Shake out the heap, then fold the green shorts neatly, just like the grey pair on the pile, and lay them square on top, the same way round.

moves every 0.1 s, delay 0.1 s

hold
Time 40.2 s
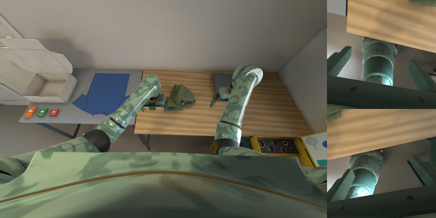C561 R578639330500600500600500497110e550603266 L488652331500600500600500497110e444602274

Re506502498
Re514504496
Re519505494
hold
R500499499 L500499499
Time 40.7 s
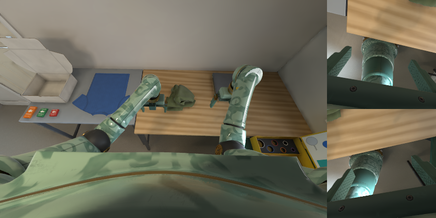C561 R578639330501600500600499497110e556604265 L488652331500600500600500497110e444602274

hold
hold
hold
hold
B501499500
B505495500
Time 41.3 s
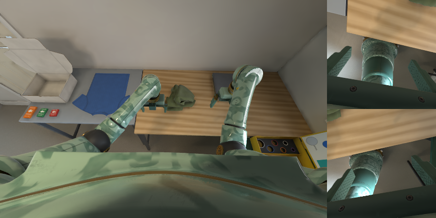C561 R578639330500600500600500497110e556604264 L488651331500600500600500497110e444602274

B509490500
B514486501
B518482501
B522478501
B525474501
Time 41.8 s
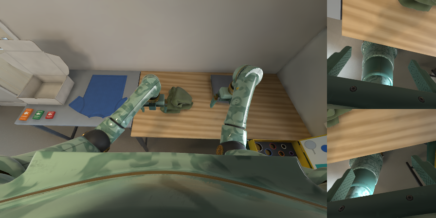C561 R579639330500600500600500497110e555604263 L488651331500600500600500497110e443602273

B527472501
B528471501
B529471501
B529471501
B528471501
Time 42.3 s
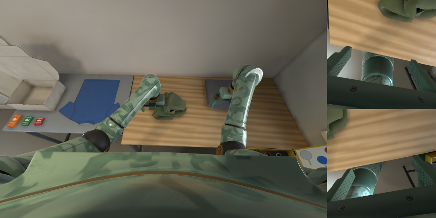C561 R578639330500600500600500497110e554604263 L488651331500600500600500497110e442602272

B526472501
B523476501
B521479500
B517482500
R498499499 B513486500
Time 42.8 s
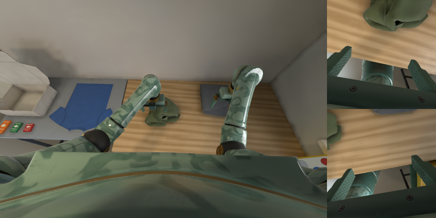C561 R578639330500600500600500497110e556604264 L488651331500600500600500497110e444602273

B508492501
hold
hold
hold
hold
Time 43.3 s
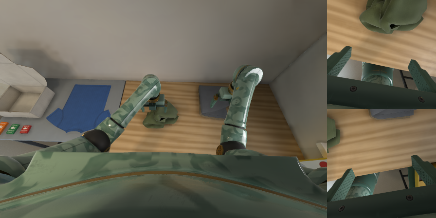C561 R579639330500600500600500497110e556604265 L488651331500600500600500497110e444602274

hold
hold
R500502500 L500502500
R499506499e500507500 L499507499e500507500
R499512499e501515500 L499513499e500515500
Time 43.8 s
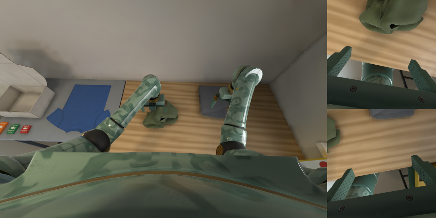C561 R578640330500600500600500497110e555604265 L488652331500600500600500497110e444601274

R500519499e501521500 L500518499e500521500
R501523500e499522500 L501522500e500522500
R500527500e497522500 L500527500e500522500
R500525500e498521500 L499526500e500521500
R500522500e499520500 L500521500e499520501
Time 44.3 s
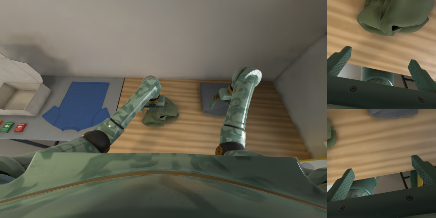C561 R578641329500600500600500497110e555605264 L488653330500600500600500497110e444602273

R500519500e500521500 L500518500e499521501
R500519499e501522500 L500519500e500522500
R500520500e501522500 L500521499e500522500
R500520500e501521501 L500520499e500522500
R500520500e500521501 L500520500e500522500
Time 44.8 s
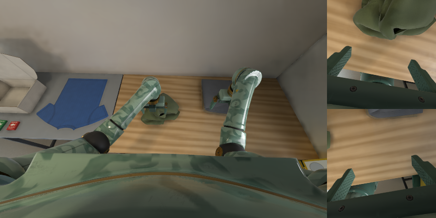C561 R578641329500600500600500497110e555605263 L488653329500600500600500497110e443602272

R500521499e500522500 L500521500e500522501
R500522499e500522500 L500522499e500522501
R500521500e500522501 L500521499e500522500
R500520500e500522501 L500521500e500522500
R500519500e501522501 L500519500e500522501
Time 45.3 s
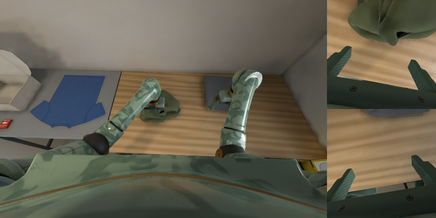C561 R578641327500600500600500497110e555605262 L488654328500600500600500497110e443603271

R500520499e501522500 L500519500e500522501
R500521499e500522500 L500520500e500522501
R500520500e501522501 L500520500e500522501
R500519500e502522501 L500519500e500523500
R500516500e504522501 L500516500e501523500
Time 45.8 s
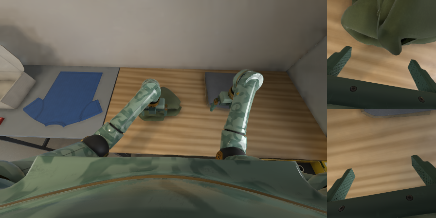C561 R578641325500600500600500497110e555605260 L488653326500600500600500497110e443602269

R500511499e504519501 L500511499e501519500
R500505500e503511501 L500506499e500511500
R500501500 L500501500
hold
hold
